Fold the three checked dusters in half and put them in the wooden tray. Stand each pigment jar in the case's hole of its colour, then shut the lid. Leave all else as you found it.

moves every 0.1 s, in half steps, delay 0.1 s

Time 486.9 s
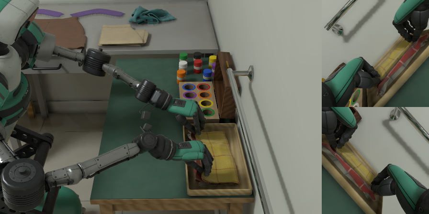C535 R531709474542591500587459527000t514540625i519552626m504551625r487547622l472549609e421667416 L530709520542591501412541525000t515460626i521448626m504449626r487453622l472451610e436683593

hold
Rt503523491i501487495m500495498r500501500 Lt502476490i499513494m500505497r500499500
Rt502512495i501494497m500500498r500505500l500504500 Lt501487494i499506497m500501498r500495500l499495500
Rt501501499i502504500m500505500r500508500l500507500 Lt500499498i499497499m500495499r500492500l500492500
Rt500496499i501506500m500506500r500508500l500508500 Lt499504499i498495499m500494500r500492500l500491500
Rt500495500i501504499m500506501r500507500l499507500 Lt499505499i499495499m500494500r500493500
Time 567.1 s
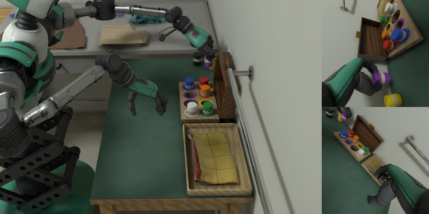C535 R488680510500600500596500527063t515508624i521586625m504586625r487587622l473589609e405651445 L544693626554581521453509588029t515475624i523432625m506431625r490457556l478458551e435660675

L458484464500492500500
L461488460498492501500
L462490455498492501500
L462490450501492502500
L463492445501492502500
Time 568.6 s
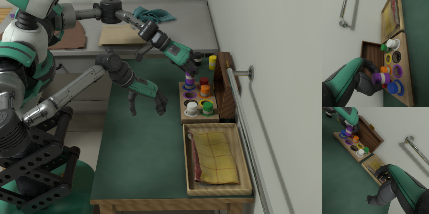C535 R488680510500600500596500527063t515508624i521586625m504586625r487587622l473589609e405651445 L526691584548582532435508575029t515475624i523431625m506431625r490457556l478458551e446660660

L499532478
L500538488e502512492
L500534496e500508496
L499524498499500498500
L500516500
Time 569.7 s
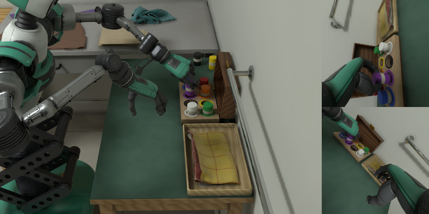C535 R487680510500600500596500527063t515508624i521586625m504586625r487587622l473589609e404651445 L526701581548582532435509575029t515475624i523432625m506431625r490456556l478458551e447664658

L499508498
L499510498
L500512500
L500512500
L498512501
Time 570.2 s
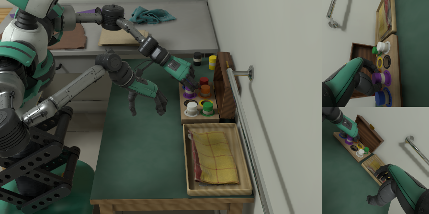C535 R488680510500600500596500527063t515508624i521586625m504586625r487587622l473589609e404651445 L526704581548582532435509575029t515475624i523432625m506431625r490457556l478458551e446665657

L498514501
L500514500
L500510500
L500506500
hold
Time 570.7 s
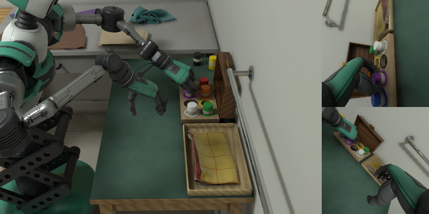C535 R488680510500600500596500527063t515508624i521586625m504586625r487587622l473589609e404651445 L526707581548582532435509575029t515475624i523432625m506431625r490457556l478458551e446667657

hold
Lt501488497i500505499m500507498
Lt500496499i500502499m500503499
Lt500501500i500499500m500499500
Lt500501500i500499500m500499500
Lt500502500i500498500m500498500
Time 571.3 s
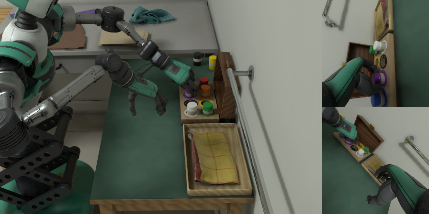C535 R487680510500600500596500527063t515508624i521586625m504586625r487587622l473589609e404651445 L526707581548582532435509575033t514477624i524430625m506429625r490457556l478458551e446667657

Lt500502500i500497500m500498500
Lt500502500m500498500
Li500499500
Lt501503500i500498500m500498500r500501502l500501501
Lt501504500i500497500m500497500r500502506l501502505
Lr500502504l500501504
Lt500502500i500498500r500502507l500501503
Ll501502503
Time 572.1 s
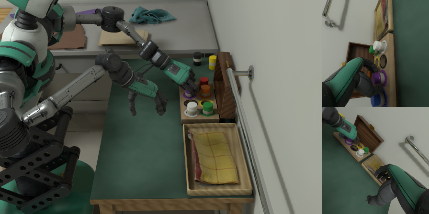C535 R488680510500600500596500527063t515508624i521586625m504586625r487587622l473589609e404651445 L526707581548582532435509575043t515482624i524425625m506424625r490459560l478460555e446667657

Lr500501505l501502503
hold
L499494498
L499488498i500499500l500499501
L498478501
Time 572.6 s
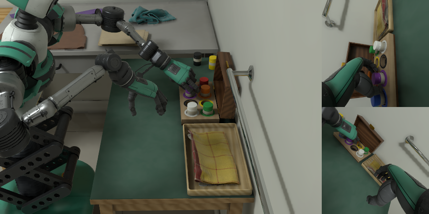C535 R488680510500600500596500527063t515508624i521586625m504586625r487587622l473589609e404651445 L526706581548582532435509575044t515483624i524424625m506424625r490460566l479462558e446666657

L498474501l500499501
L498482501
Ll500500501
hold
hold
hold
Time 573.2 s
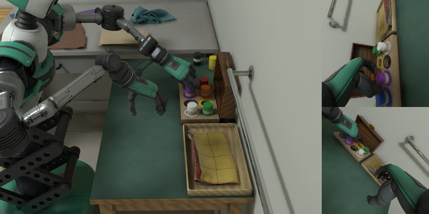C535 R488680510500600500596500527063t515508624i521586625m504586625r487587622l473589609e404651445 L526703581548582532435509575044t515483624i524423625m506424625r490460566l478461560e446665658

L500492500
L500484500t500501500m500499500
L501474502
L501468506
L501472513e497480511
L502480524500502500500i500499500
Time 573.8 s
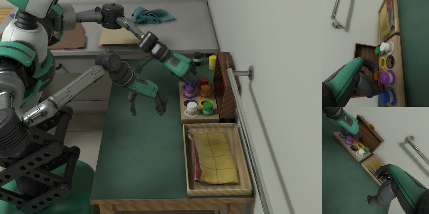C535 R488680510500600500596500527063t515508624i521586625m504586625r487587622l473589609e404651445 L526698582548582532435509575045t515483624i524423625m506423626r490460566l478461560e447663658

L505488541501506502500
L508490558499508503500
L513492574498510501500
L513494582498512501500t500501500m500499500
L514496584498514501500
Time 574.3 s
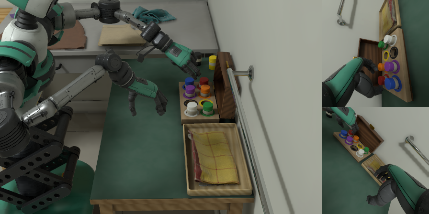C535 R488680510500600500596500527063t515508624i521586625m504586625r487587622l473589609e404651445 L528694596550582528440509580046t515484624i524423625m506423626r490460566l478461560e439660670

L515496581498512501500
L517498576501512502500
L518500571501512502500e475488528
L522500570498510501500
L527502570498510501500
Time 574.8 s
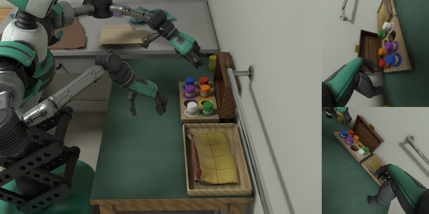C535 R487680510500600500596500527063t515508624i521586625m504586625r487587622l473589609e405651445 L532694615552583522449509586047t515484624i524423625m506422626r490460566l478461560e432659679

L530502568499510503500
L532504567501512502500
L535504563500512500500
L538504561500510500500
L538506557500510500500
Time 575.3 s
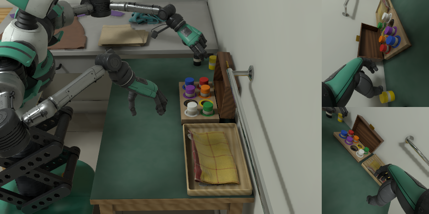C535 R487680510500600500596500527063t515508624i521586625m504586625r487587622l473589609e405651445 L540695633553583516458509590047t515484624i524423625m506422626r490460566l478461560e431660679

L537508552500510500500
L537508543500510500500
L535510535502508499500
L529516527502506499500
L525518520502504499500
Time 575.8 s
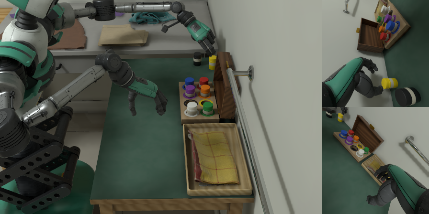C535 R488680510500600500596500527063t515508624i521586625m504586625r487587622l473589609e405651445 L550697645554584512466509593047t515484624i524423625m506422626r490460566l478461560e437663672

L519514512500504500500
L513508506
L506504503
hold
hold
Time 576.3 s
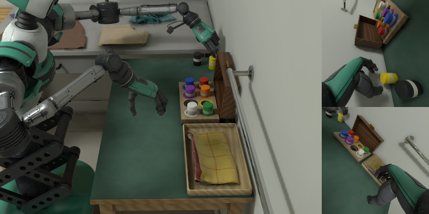C535 R487680510500600500596500527063t515508624i521586625m504586625r487587622l473589609e405651445 L554700647554584511468509594047t515484624i524423625m506422626r490460566l478461560e440664668

hold
L500502500499502503500
L500506500m500501500
L502510499499502505500
L501514502498502508500
L500516500
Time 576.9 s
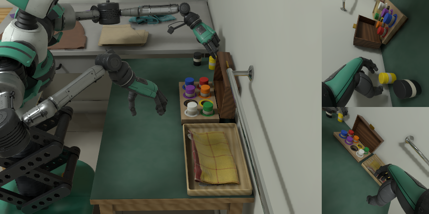C535 R487680510500600500596500527063t515508624i521586625m504586625r487587622l473589609e405651445 L554703647551586509469509595047t515484624i524423625m506423626r490460566l478461560e442664665

L500520500
L500522500
L500522500
L500518500
L500514500
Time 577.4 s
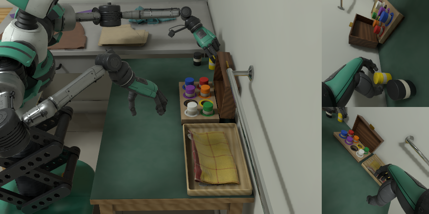C535 R488680510500600500596500527063t515508624i521586625m504586625r487587622l473589609e405651445 L554708647550586508469509595047t515484624i524423625m506423626r490460566l478461560e443666664

hold
hold
hold
Lt500495500i500504500m500505500
hold
Lt500495500i500504500m500505500
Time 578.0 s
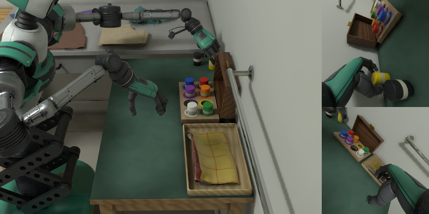C535 R488680510500600500596500527063t515508624i521586625m504586625r487587622l473589609e405651445 L554709647550586508469509595040t515481624i524425625m506426626r490460566l478461560e443666664

Lt500496500i500504500m500505500
Lt500496500i500504500m500505500
Lt500496500m500506500
Lt500501500i500504501m500501500
Lt500501500i500504500
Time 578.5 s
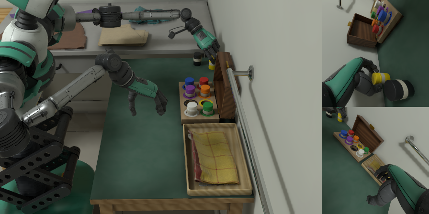C535 R487680510500600500596500527063t515508624i521586625m504586625r487587622l473589609e405651445 L554709647550586509469509595033t515478625i524430625m506431626r490460566l478461560e443666664

Li500504500
Lt500498500i500501500m500502499
Lt501491498i500503499m500505498r500500499l500500499
Lt501488498i499504499m500506498r500500497l501500497
Lt501487497i499505498m500506498
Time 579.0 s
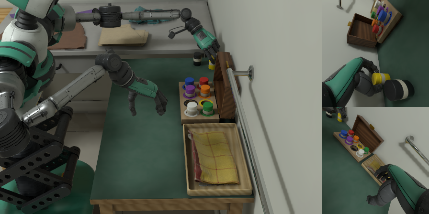C535 R488680510500600500596500527063t515508624i521586625m504586625r487587622l473589609e405651445 L554709647550586509469509595031t515478624i524433625m506432625r490460565l479461559e443666664

Lt501487498i499506499m500507498r500500497l501499497
Lr500500497l501499497
Lt501487497
Li499507498r500500497l500500498
Lt501486497m500507498r500500497l500500498
L500494500l500500498
L497488499t501485497m500508498r499499498l500499498
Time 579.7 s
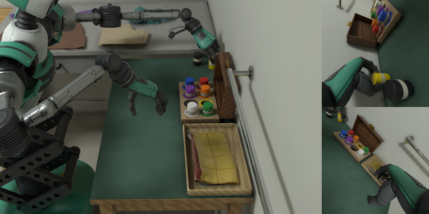C535 R488680510500600500596500527063t515508624i521586625m504586625r487587622l473589609e405651445 L554709647550586509469509595030t515477624i524433625m506432625r491460559l479460553e443666664

L497478499r499499498e500486507
L496472498l500499499e498482508
L495466496t501484496m499508497r500499499l500499499e499484510
L492466493t501482496i499508498
L488464488500498500500r500498499l500499499
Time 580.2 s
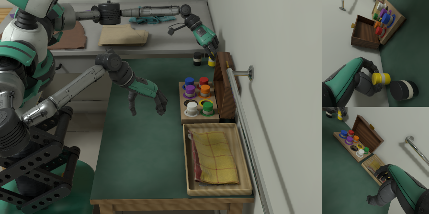C535 R487680510500600500596500527063t515508624i521586625m504586625r487587622l473589609e405651445 L553703646550586509469509595030t515477624i524433625m506432626r490459557l478459551e442663666

L482460478500496500500
L475458468500492500500
L469462458500488500500
L466470450500486500500
L465478448498486501500
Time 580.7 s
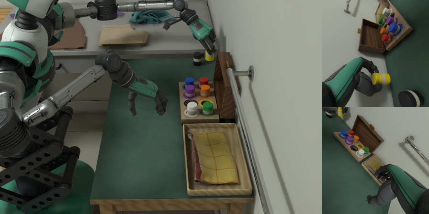C535 R487680510500600500596500527063t515508624i521586625m504586625r487587622l473589609e405651445 L547693639549586512462508592029t515477624i524433625m506432625r490457556l478458551e436659674

L467484447498486501500e485482518
L469490446500486500500e489482513
L469492446500484500500e493484508
L468496445498484501500
L470492444498484501500
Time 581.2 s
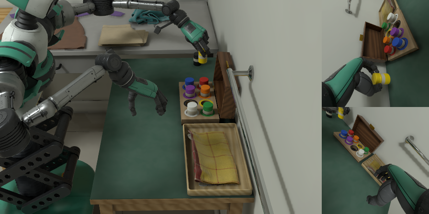C535 R488680510500600500596500527063t515508624i521586625m504586625r487587622l473589609e405651445 L539690625547586519450508586029t515477624i524433625m506432625r490457556l478458551e434656677

L469494442500484500500
L469494439500482500500
L473496437500482500500
L474498436500482500500
L479498436500480500500
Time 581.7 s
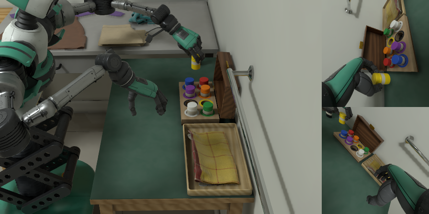C535 R487680510500600500596500527063t515508624i521586625m504586625r487587622l473589609e405651445 L532689610544586526438509578029t515477624i524433625m506432625r490457556l478458551e437655673

L482498437500480500500e531492461
L488498435500480500500e532490456
L491498433500478500500
L492500431500478500500
L493498428500478500500
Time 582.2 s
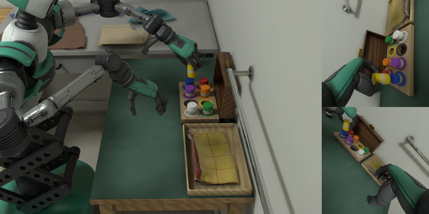C535 R487680510500600500596500527063t515508624i521586625m504586625r487587622l473589609e405651445 L528689593538586533424509565029t515477624i524433625m506432625r490457556l478458551e446653661

L495498429500476500500
L498500429500476500500
L500500437502476499500
L503500445501478497500e519490426
L510506453499480498500
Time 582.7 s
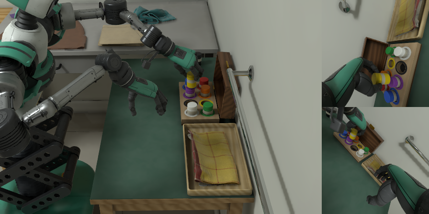C535 R488680510500600500596500527063t515508624i521586625m504586625r487587622l473589609e405651445 L528690575530586541412508547029t515477624i524433625m506432625r490457556l478458551e453652640

L521518460500482500500
L530526468500484500500
L537528481500488500500
L540524489
L536520495501496497500
